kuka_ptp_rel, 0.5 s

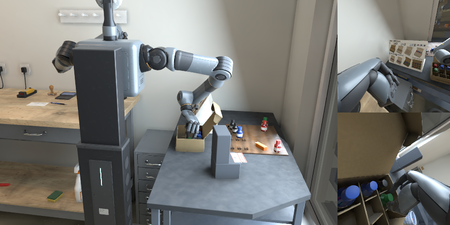R joints -3 86 -42 117 -105 100 -9, 157 -369 76, -29 15 -95, -78 -61 14, 12, tips 16 25 124, 25 63 125, 6 45 63, -14 43 56. L joints 52 47 -34 136 74 -86 54, 420 -18 396, -26 -19 -95, -78 62 9, 0, tips 24 -44 80, 23 -47 124, 6 -44 75, -13 -40 67. Torso joints 771. Base. Camera -1327 -502 723, 93 16 -33, 17 -99 0

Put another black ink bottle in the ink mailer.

R: PTP_REL {A1 -1.89, A2 30.68, A3 5.28, A4 3.46, A5 29.79, A6 -17.04, A7 -22.96}
R: GRIP(21.0)
R: SET_thumb({thumb_x 0.9, thumb_y -5.1, thumb_z 0.1})
R: SET_index({index_x 1.2, index_y 7.9, index_z 0.1})
R: SET_middle({middle_x 0.0, middle_y -1.4, middle_z 10.0})
R: SET_ring({ring_x 0.0, ring_y -2.0, ring_z 8.8})
L: PTP_REL {A1 -0.42, A2 0.10, A3 -0.20, A4 0.05, A5 -0.35, A6 0.29, A7 -0.23}
SET_torso({t1 2.7})
